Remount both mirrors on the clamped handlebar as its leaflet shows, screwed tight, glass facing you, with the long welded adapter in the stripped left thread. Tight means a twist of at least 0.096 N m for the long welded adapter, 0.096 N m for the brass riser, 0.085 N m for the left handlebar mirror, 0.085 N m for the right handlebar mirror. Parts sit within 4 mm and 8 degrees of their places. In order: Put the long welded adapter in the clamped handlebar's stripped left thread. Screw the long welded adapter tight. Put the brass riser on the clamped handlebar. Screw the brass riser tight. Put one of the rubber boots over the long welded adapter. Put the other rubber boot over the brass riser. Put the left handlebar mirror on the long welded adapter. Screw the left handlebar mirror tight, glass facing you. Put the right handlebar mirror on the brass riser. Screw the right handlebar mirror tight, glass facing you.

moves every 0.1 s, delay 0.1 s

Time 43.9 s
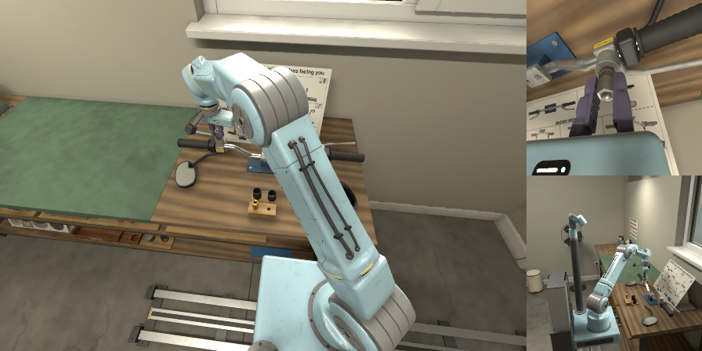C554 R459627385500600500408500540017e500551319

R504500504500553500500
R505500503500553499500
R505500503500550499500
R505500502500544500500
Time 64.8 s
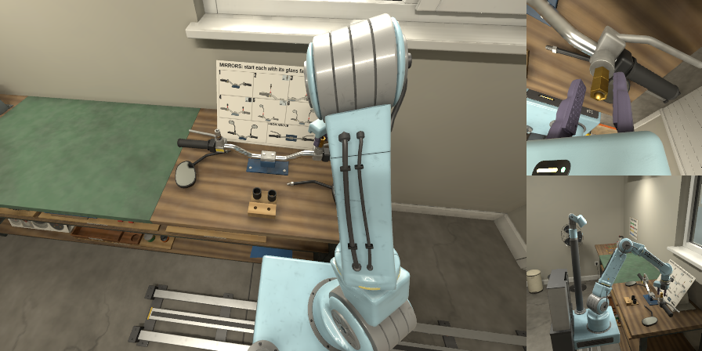C554 R550626377499600501571500570035e525533311

R492500503500443499500
R492500501500444500500
R492500499501443500500
R492499497501443500500
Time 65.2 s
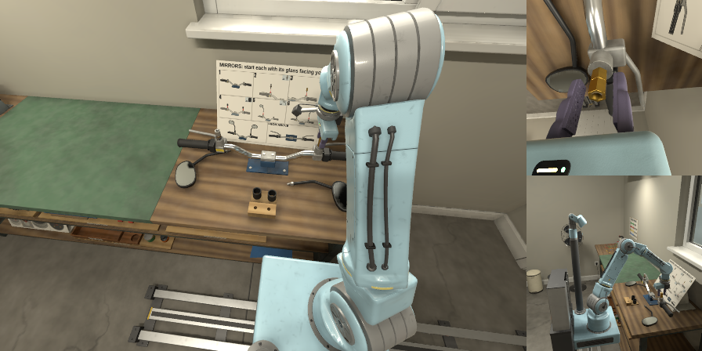C554 R547626378500600500492500600035e533531311

R492500495500443499500
R494500494500443499500
R495500492501443500500
R497500491501443500500
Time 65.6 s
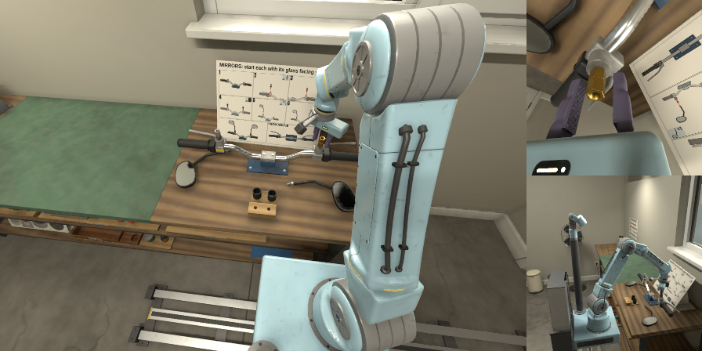C554 R543626376500600500412500548035e541529308

R499500491500444500500
R501500492500444500500
R503500492500445500500
R504500493501446499500
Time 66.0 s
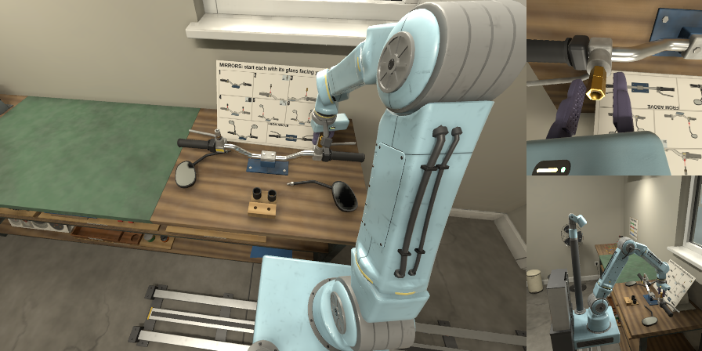C554 R543626373499600500403499475035e545527306

R505500493501446499500
R507500495500447500500
R508500496500448500500
R508500498500448500500
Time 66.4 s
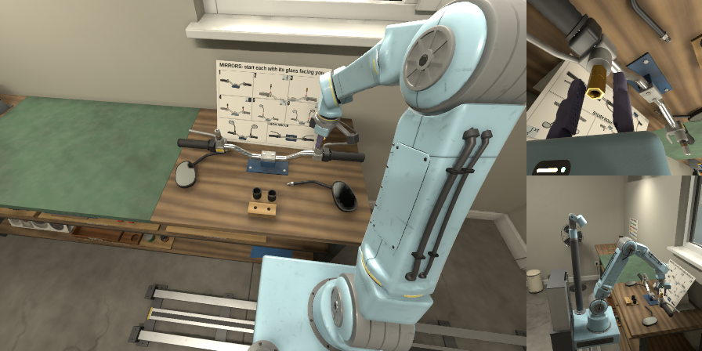C554 R545626370500600500452500412035e552526304

R507500500501448500500
R506501504501447500500
R504500507500447500500
R502500507500460500500
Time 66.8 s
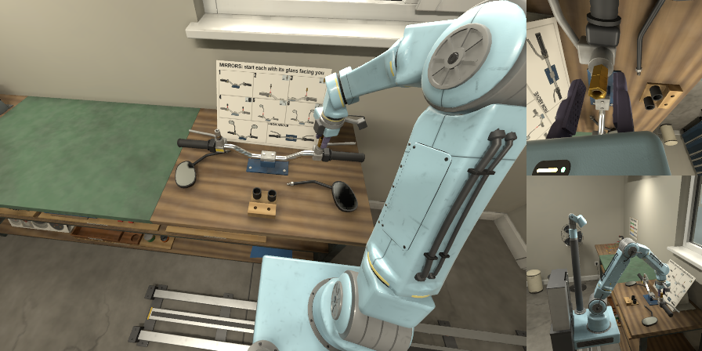C554 R548626370500600501529501404035e558527304

R501500504500482500500
hold
R500500500
R500501500500500500465
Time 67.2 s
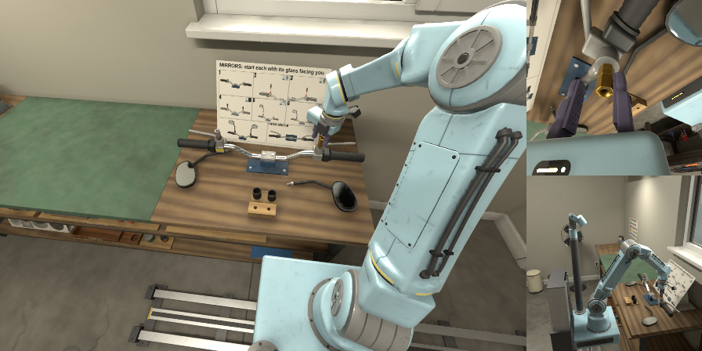C554 R549626372500600500561501421035e561528305

hold
R500500500
hold
hold
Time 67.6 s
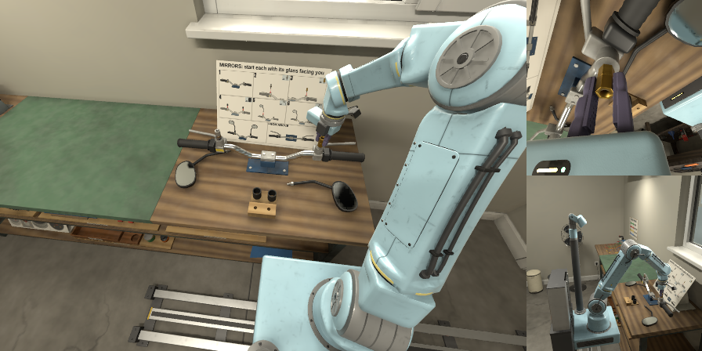C554 R549626372500600500562501421018e561528306

hold
R500500499500501500500
R499500499500515500500
R497500499500537500500
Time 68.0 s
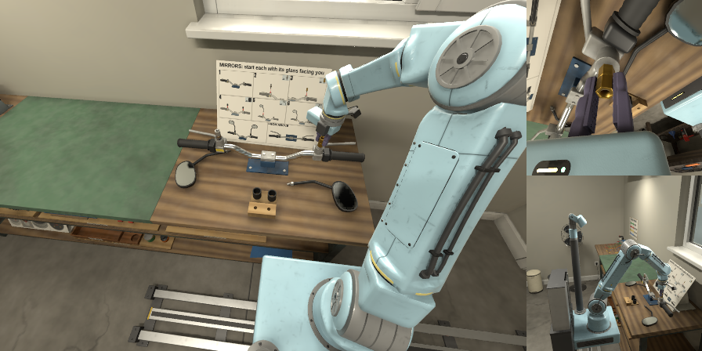C554 R548626372500600500559501419017e561528305

R496500500500550500500
R496500500500554500500
R496500501500554501500
R496500501500554501500
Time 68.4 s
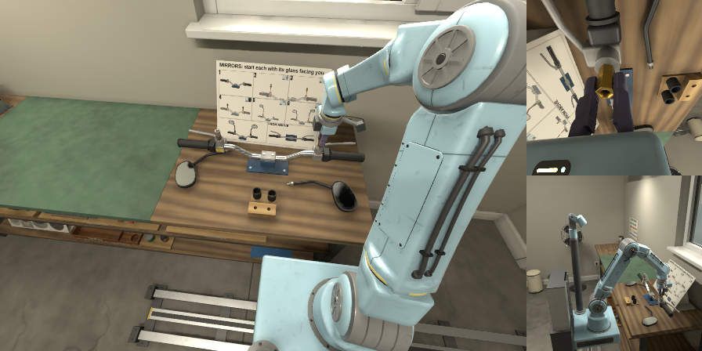C554 R547626372499600501478500402017e554527305

R496500502499555500500
R497500502499555500500
R497500503499554500500
R498500503499555501500
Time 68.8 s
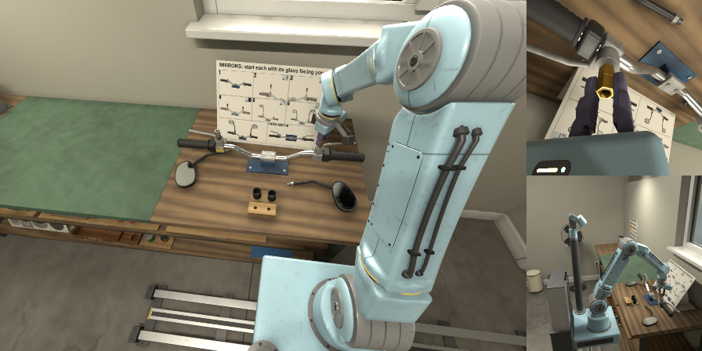C554 R546626373500600501419500442017e550527306

R498500503500555501500e483501502
R499500503499555501500
R500500503499556501500
R500500503499557501500
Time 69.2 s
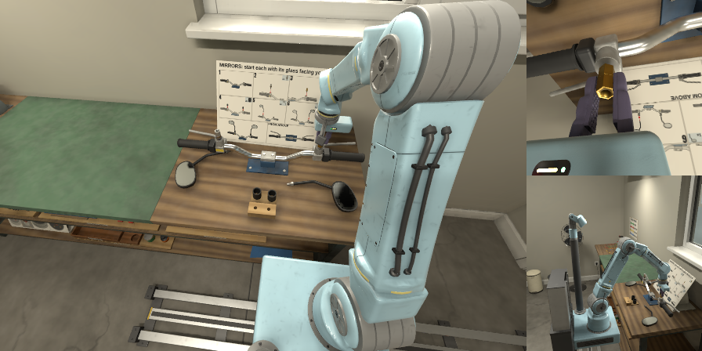C554 R545627374500600501402500522017e543528307

R501500503499558501500
R501500502499558502500
R502500502500557502500
R502500501500557502500
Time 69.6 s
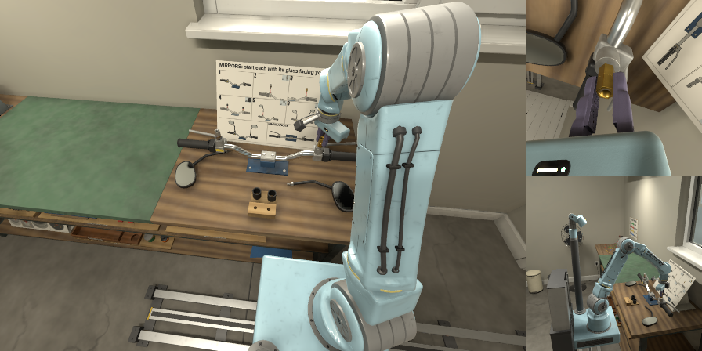C554 R547627376501600500454500589017e536529308

R502500500500557502500
R502500499500557502500
R502500499500558502500
R501500498500557502500
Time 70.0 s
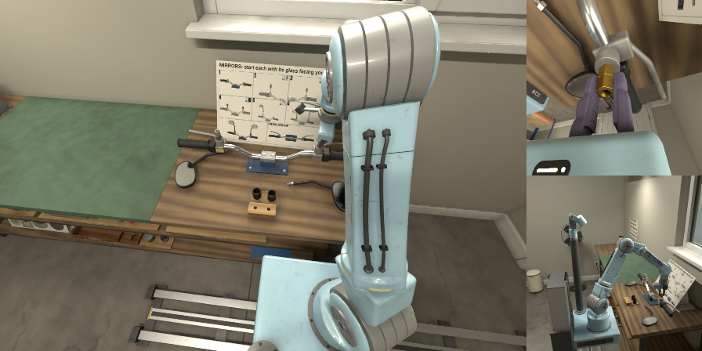C554 R549627375500600500549500587017e528531309

R501500498500557501500
R500500497500557501500
R499500498500552501500e478508502
R499500499500531501500
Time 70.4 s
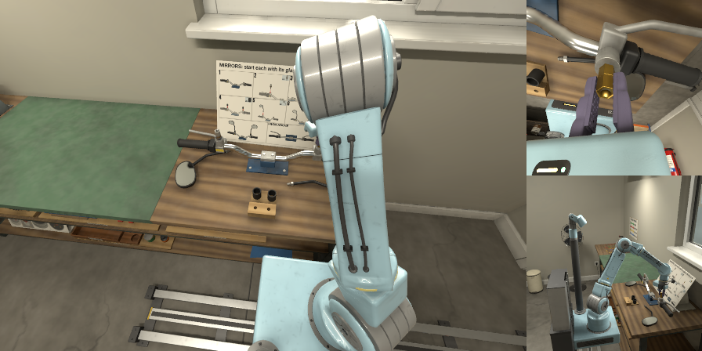C554 R549627374501600500595499531017e521534310

hold
R498500501
hold
R498500501501499501518
hold
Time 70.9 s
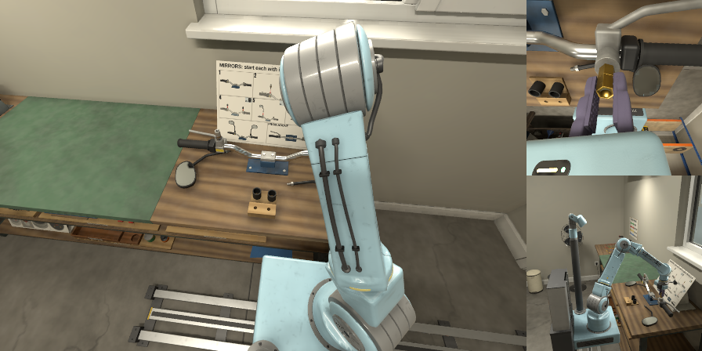C554 R550627374501600500599499513017e517535310

hold
hold
R499500502500494501500
R502500505500473501500
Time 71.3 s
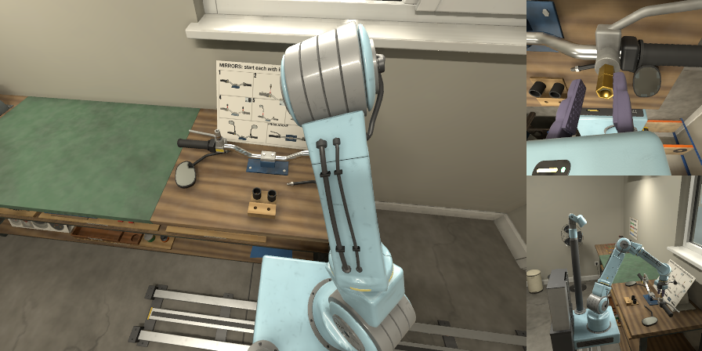C554 R550627374500600501599500514035e518535310

R504500508500452500500
R502500508500444499500
R496500506500442500500
R492500505501442500500
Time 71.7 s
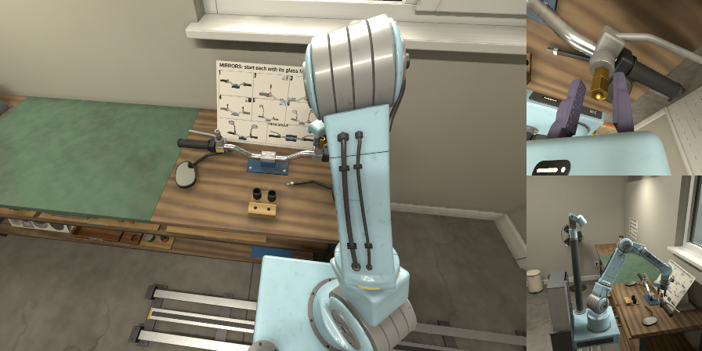C554 R550627377500600500575500566035e525533311

R492500503501443500500
R492500501500443500500
R492500500500444499500
R492499497501443499500
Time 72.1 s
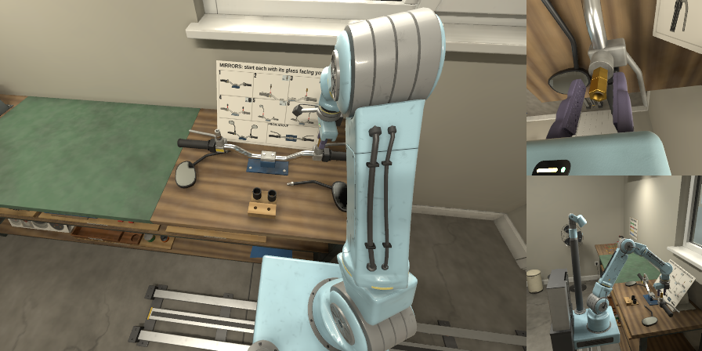C554 R547627378499600500496500600035e533531311

R492500495501442500500
R494500494500443500500
R495500493500444499500
R496500492500443500500
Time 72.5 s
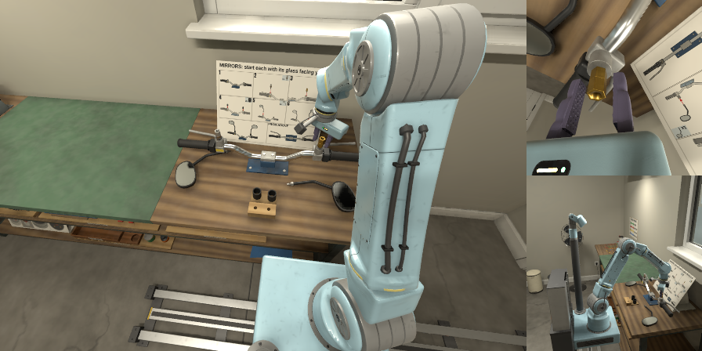C554 R544627376499600500421499561035e539529309

R499500492500444500500
R501500491501445500500
R502500491501445500500
R504500492500446499500
